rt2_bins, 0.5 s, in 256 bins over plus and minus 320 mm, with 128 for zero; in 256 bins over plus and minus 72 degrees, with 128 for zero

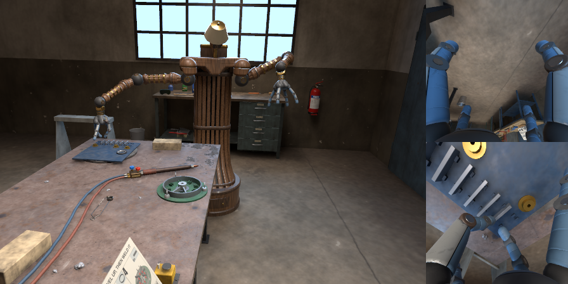R 331 -952 841, 0 0 -100, -18 -98 0, 16, tips 0 -18 179, 146 0 157, 0 17 179, -146 0 157. L 549 479 1163, 32 4 -95, -75 62 -23, 195, tips 0 110 179, 110 0 179, 0 -110 179, -110 0 179. Base. Camera 2755 -293 1571, -95 10 -31, 10 99 3

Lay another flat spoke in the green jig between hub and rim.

0 128 128 114 128 128 127 234 128 128 128 128 128 128 128 128 128 128 128 128 128 128 128 128 128 128 0 128 128 128 128 128 128 128 128 128 128 128 128 128 128 128
